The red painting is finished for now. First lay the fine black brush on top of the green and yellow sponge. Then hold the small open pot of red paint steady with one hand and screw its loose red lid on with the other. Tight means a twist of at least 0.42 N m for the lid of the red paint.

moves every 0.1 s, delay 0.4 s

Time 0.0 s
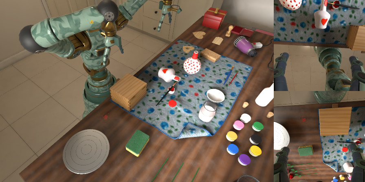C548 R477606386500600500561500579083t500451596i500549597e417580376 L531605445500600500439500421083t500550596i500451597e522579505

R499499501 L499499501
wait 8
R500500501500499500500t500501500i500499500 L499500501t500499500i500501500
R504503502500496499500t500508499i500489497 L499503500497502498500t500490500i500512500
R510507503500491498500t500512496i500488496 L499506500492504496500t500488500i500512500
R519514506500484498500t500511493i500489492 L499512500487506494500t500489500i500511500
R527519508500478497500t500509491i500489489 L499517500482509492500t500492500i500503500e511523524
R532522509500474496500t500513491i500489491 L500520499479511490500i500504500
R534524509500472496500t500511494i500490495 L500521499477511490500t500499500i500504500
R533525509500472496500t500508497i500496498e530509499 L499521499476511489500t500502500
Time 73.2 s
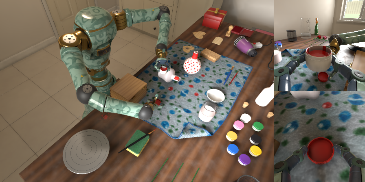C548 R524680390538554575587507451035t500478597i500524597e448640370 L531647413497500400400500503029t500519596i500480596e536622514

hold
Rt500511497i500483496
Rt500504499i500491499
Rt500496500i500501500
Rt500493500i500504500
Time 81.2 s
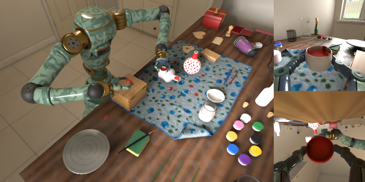C548 R490648394576527559439499579035t500478596i500523596e394636368 L531647413497500400400501503029t500519596i500480596e536622514

R499502501499500500500
R499505501
R499510501500501500500
R499512501500501500500
R499511500
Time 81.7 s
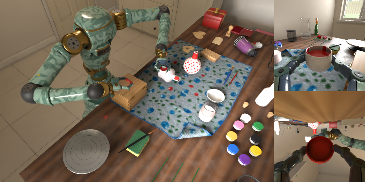C548 R490648394576527559438499579035t500478596i500523596e394636368 L531647413497500400400501503029t500519596i500480596e536622514

R499509500
R499507501
R499504501
R499503500
R498502500
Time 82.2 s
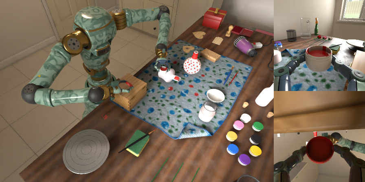C548 R490654394576528559439500579035t500478596i500523596e394639368 L531647413497500400400501503029t500519596i500480596e536622514

R498502500
R498501500
R498501499e499504501
R497502499e499507502
Re499507502
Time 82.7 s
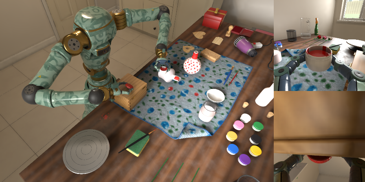C548 R489656394576528559439500579034t500478596i500523596e393639369 L531647413497500400400501503029t500519596i500480596e536622514

R498501500
R498501500
R499501500e500504501
Re502505501
R499500501
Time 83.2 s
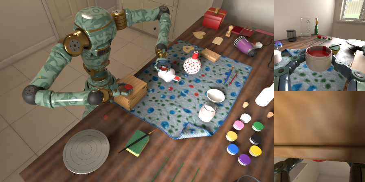C548 R489657393576528559439500579034t500478596i500523596e393641369 L531647413497500400400500503029t500519596i500480596e536622514

hold
hold
Rt500509498i500486497
Rt500503499i500495499
Rt500499500i500501500
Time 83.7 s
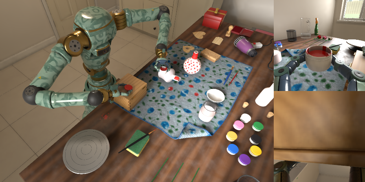C548 R488657393576528559439500579034t500478596i500523596e392642370 L531647413497500400400501503029t500519596i500480596e536622514

Rt500497500i500503500
Rt500495500i500505500
Rt500493500i500506500
Rt500495500i500504500
hold
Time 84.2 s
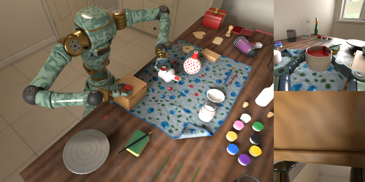C548 R488657393576528559439500579039t500476596i500525596e392642370 L531647413497500400400501503029t500519596i500480596e536622514

hold
hold
hold
R499497501498501501500
R499495501497500504500
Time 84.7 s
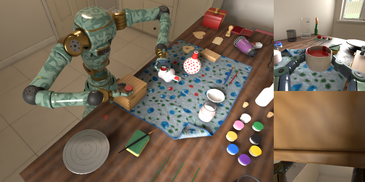C548 R488657393576528559439500579050t500470596i500530597e392642370 L531647413497500400400501503029t500519596i500480596e536622514

R500492501495499507500
R500489501492499510500
R500488502489498514500
R500489502486498517500
R501491502485498518500
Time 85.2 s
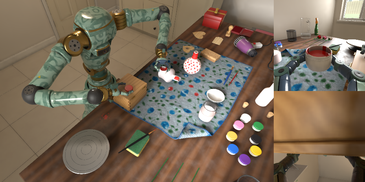C548 R488656393575533558439500579050t500470596i500530597e393640369 L531647413497500400400501503029t500519596i500480596e536622514

R501492501485498519500
R501494501484499519500
R501496502483498519500
R500497502483498519500
R500498502484498519500
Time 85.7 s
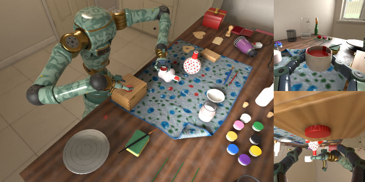C548 R489651394556568547436500577050t500470596i500530597e404637365 L531647413497500400400500503029t500519596i500480596e536622514

R500499502484498519500
R500499502484498519500
R500499502484498518500e535485502
R500499502485498516500e528480502
R500499501489499512500
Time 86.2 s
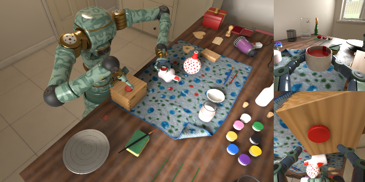C548 R489651394526594523433501574050t500470596i500530597e423634362 L531647413497500400400500503029t500519596i500480596e536622514

R499499500493499507500e511488502
R499499500497499504500
R499499501
hold
hold
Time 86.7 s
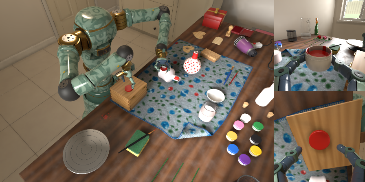C548 R489650394501600500431501572050t500470596i500530597e436625363 L531647413497500400400500503029t500519596i500480596e536622514

R500502501500498499500
R500506501500496499500e498499499
R500510501501494500500e498498499
R500512501501493500500e499501500
R500511501500495499500e499503500
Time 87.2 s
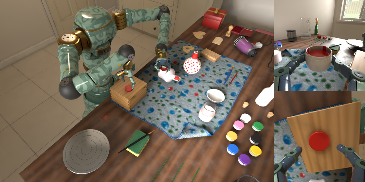C548 R489651394500600499430501571050t500470596i500530597e437625364 L531647413497500400400500503029t500519596i500480596e536622514

R500509501500497499500
R500506501
R499504501
Ri500499500
Ri500500501
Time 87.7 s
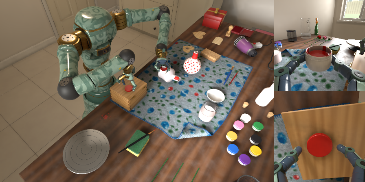C548 R490656394501600500424501565050t500470596i500530597e436625363 L531647413497500400400500503029t500519596i500480596e536622514

R499501500
hold
hold
Rt500505500i500494501
R499500500
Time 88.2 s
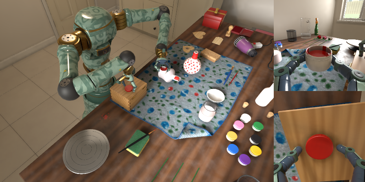C548 R490657394501600501423500564049t500470596i500530596e435626363 L531647413497500400400500503029t500519596i500480596e536622514

hold
Rt500505500
Rt500505500i500495500
Rt500505500
Rt500505500
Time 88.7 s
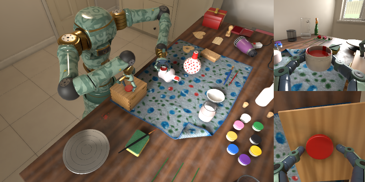C548 R490657394501600501423500564044t500474596i500529597e436626363 L531647413497500400400500503029t500519596i500480596e536622514

Rt500505500
Rt500505500i500499500
Rt500503499i500492500
Rt500507498i500483498
Rt500511496i500476495
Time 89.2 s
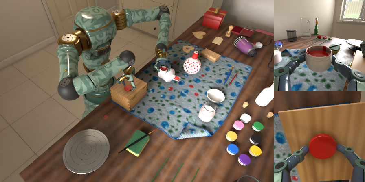C548 R490657394501600501423500564038t500481596i500529596e436626363 L531647413497500400400500503029t500519596i500480596e536622514

Ri500477496
Rt500512496
R498500500
R498499500
R499498500
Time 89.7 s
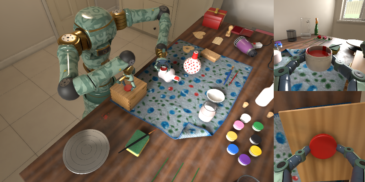C548 R490657394501600500423500564034t500482596i500528596e435626363 L531647413497500400400500503029t500519596i500480596e536622514

R499494500
R499490501
R499487501t500509498i500485498
R499486500t500505499i500490499
R499488500
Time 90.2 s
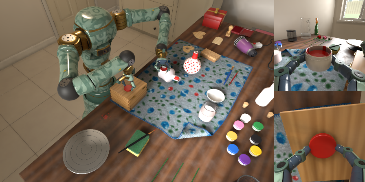C548 R490656394501600500423500564034t500482596i500527597e435625363 L531647413497500400400500503029t500519596i500480596e536622514

R499491501t500506498i500491499e500491500
R499495501
hold
hold
hold
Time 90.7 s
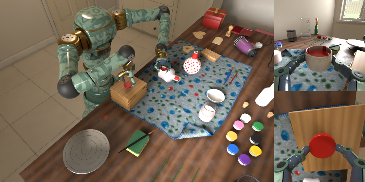C548 R490651394501600500423501564035t500481596i500527597e436623363 L531647413497500400400500503029t500519596i500480596e536622514

R502496502500498500500
R507491504500496501500
R513484506500493501500e515484505
R518479508500490500500e520479508
R522477510500487500500e523477510
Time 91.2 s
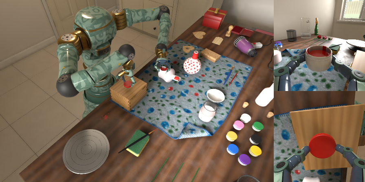C548 R490650394501600500423500564035t500481596i500527597e436621363 L531647413497500400400500503029t500519596i500480596e536622514

R525479512500485500500e526480514
R527483513499482499500e529486516
R529487513500480499500e531492518
R531490514500478499500e529489520
R532493514500479499500e527487522
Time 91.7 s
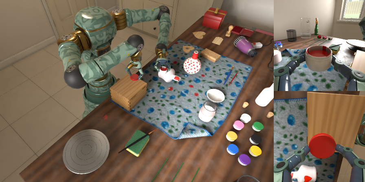C548 R501639399500600500412500547035t500481596i500527597e447610368 L531647413497500400400500503029t500519596i500480596e536622514

R531495514499482499500
R530498513500486499500
R528501512500492500500
R526503511500497500500
R521505510
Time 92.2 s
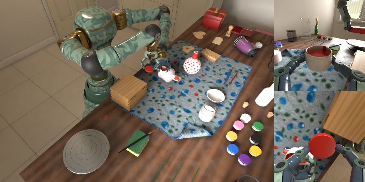C548 R518635406501600500401501511035t500481596i500527597e462605379 L531647413497500400400500503029t500519596i500480596e536622514

R516507508
R509506504
R503504502
R499502501
hold
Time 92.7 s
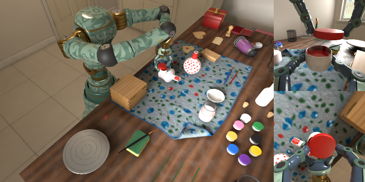C548 R531637412501600500400501503035t500481596i500527597e473606390 L531647413497500400400500503029t500519596i500480596e536622514

hold
hold
hold
hold
R498499499
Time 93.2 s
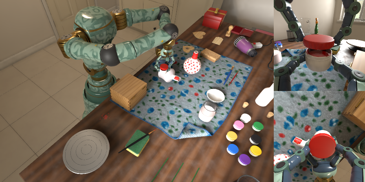C548 R533638413501600500400501504035t500481596i500527597e474607391 L531647413497500400400500503029t500519596i500480596e536622514

hold
hold
hold
R498501501
R498502501
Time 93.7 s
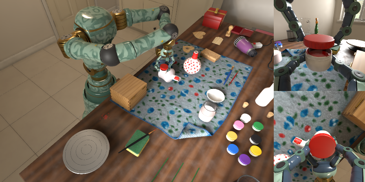C548 R533638412501600500400501504035t500481596i500527597e473607391 L531647413497500400400500503029t500519596i500480596e536622514

R498502502
R498503502
R498503502
R498502501
R498502500
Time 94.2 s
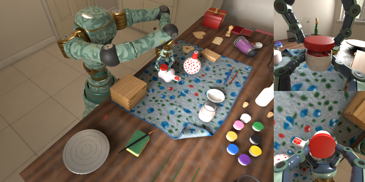C548 R533639413501600500400501504035t500481596i500527597e474607391 L531647413497500400400500503029t500519596i500480596e536622514

R498502500
R499501500
R499501500
R498500500
hold
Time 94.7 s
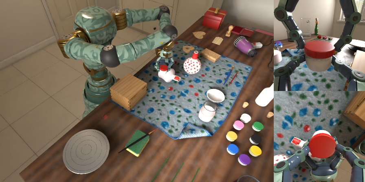C548 R532641413501600500400501504035t500481596i500527597e474608391 L531647413497500400400500503029t500519596i500480596e536622514

hold
hold
hold
hold
hold
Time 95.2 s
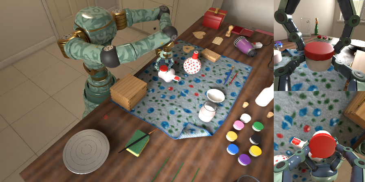C548 R532641413501600500400501504035t500481596i500527597e474609391 L531647413497500400400500503029t500519596i500480596e536622514

hold
hold
Rt500503499i500495499
Rt500501500i500499500
Rt500498500i500502500
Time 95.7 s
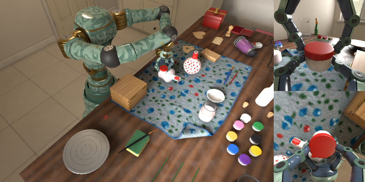C548 R532641413501600500400501504035t500481596i500527597e474609391 L531647413497500400400500503029t500519596i500480596e536622514

Rt500496500i500504500
hold
Rt500494500i500501500
Rt500495500i500497500
Rt500496500i500497500
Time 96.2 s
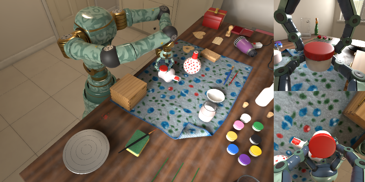C548 R532641413501600500400501504038t500479596i500529597e474609391 L531647413497500400400500503029t500519596i500480596e536622514

hold
hold
hold
R498500500
R497500499
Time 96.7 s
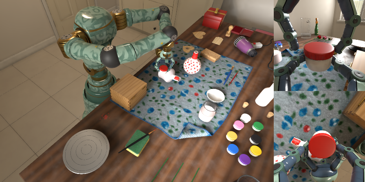C548 R532641413501600500400501504045t500472596i500528597e474609391 L531647413497500400400500503029t500519596i500480596e536622514

R496501499
hold
R497500499
R497500499
hold
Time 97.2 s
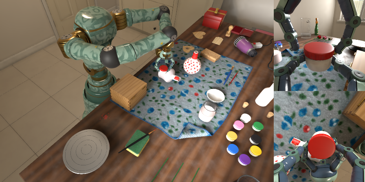C548 R532642413501600500400501503045t500472596i500528597e473609390 L531647413497500400400500503029t500519596i500480596e536622514

hold
Rt500505500i500495500
hold
Rt500505500i500495500
Ri500495500
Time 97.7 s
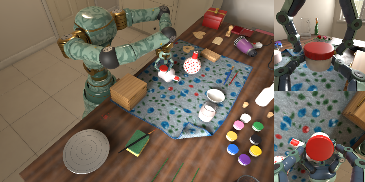C548 R531642413501600500400501504045t500472596i500528597e473609389 L531647413497500400400500503029t500519596i500480596e536622514

Rt500506499i500491499
Rt500518495i500474491
Rt500529487i500462478
Rt500531484i500459473
Rt500532483i500459473
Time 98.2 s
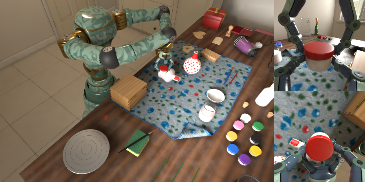C548 R531642413501600500400501504037t500476596i500524597e473609389 L531647413497500400400500503029t500519596i500480596e536622514

Rt500531484
hold
hold
R498499500501511500500
R498499500501524500500e502498502
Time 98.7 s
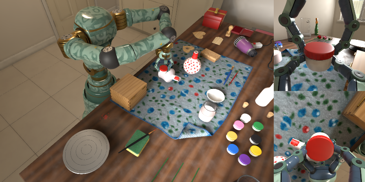C548 R531642413501600500400501504033t500479596i500522596e473609389 L531647413497500400400500503029t500519596i500480596e536622514

R498499500500537500500
R498499500500547500500
R498499500500551500500e501497502
R498499500500551500500
R498499500500551500500
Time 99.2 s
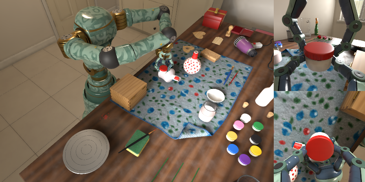C548 R531642413501600500406501535033t500479596i500522596e473608390 L531647413496500400400501504029t500519596i500480596e536622514

R498500500501552500500e501496502
R498499500501552500500
R498499500500552500500
R498499500500552500500
R498499501500552500500
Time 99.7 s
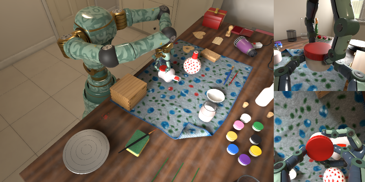C548 R531642413500600500474500597033t500479596i500522596e472607390 L531647413496500400400500504029t500519596i500480596e536622514

R498499501501552500500e500496502
R498499500501552500500
R498499500500552500500
R498499500500552500500e500496502
R498499501500552500500
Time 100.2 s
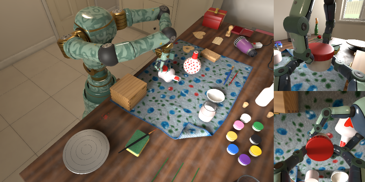C548 R531643413500600500564500576033t500479596i500522596e472605390 L531647414496500400400500504029t500519595i500480596e536622515

R499499501500552500500
R499499500500551500500e500496503
R498499500500551499500
R498499500500552499500
R499499500500551500500e501494505
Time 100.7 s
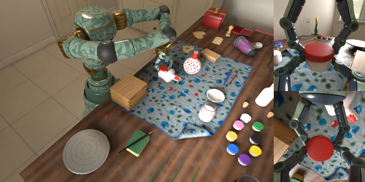C548 R531643413500600500600500491033t500479596i500522596e472603391 L531647413496500400400501504029t500519595i500479596e536622515

R499499500500544500500
R499499500500536500500
R498499500500528500500
R498499500500522500500
R498499500500519500500
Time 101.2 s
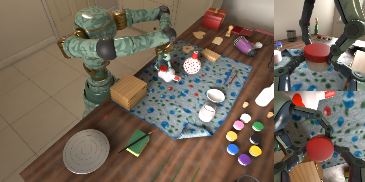C548 R531643413500600500560500420033t500479596i500522596e471600392 L531647413496500400400500504029t500519595i500479596e536622514

R499499500500519499500
R499499500500519499500
R498498500500519500500 Li500541471
R498498499500519500500
R498499499500518500500e501497503
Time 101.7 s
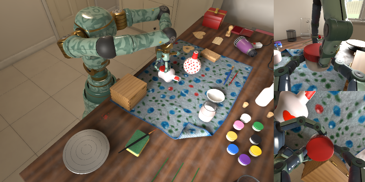C548 R531643413500600500514500401033t500478596i500522596e471599392 L531647413496500400400500504028t500518595i500479597e536622514

R498499498500511500500
hold
hold
hold
hold
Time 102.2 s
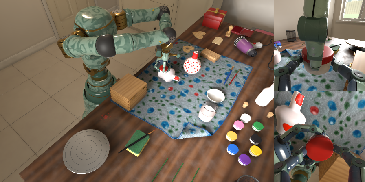C548 R531643414500600501485501401033t500478596i500522596e471597393 L531647413496500400400500504027t500517594i500479597e536622514

hold
hold
hold
hold
R498499498499505500500
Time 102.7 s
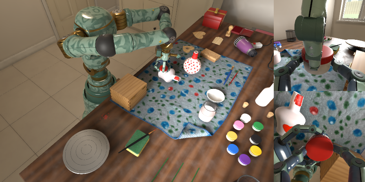C548 R531643413500600501484501401033t500478596i500522596e471597393 L531647413496500400400500504027t500517594i500479597e536622514

R498499498499509500500
R498499498500510500500
R498499498500509500500
R498499497500506500500
R498499498499503500500
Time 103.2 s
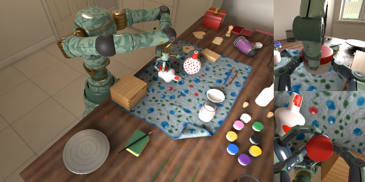C548 R531643413501600500480500402033t500478596i500522596e471597393 L531647413496500400400500504027t500517594i500479597e536622514

hold
hold
Ri500462475 Lt500474486i500540470
hold
hold
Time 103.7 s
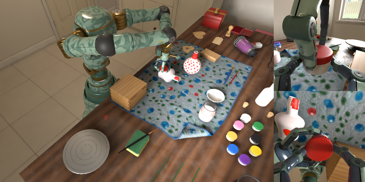C548 R531643414501600501470501405033t500476596i500520596e471597393 L531647413495500400400500505023t500515594i500481597e536622514

Lt500473484
hold
hold
hold
hold
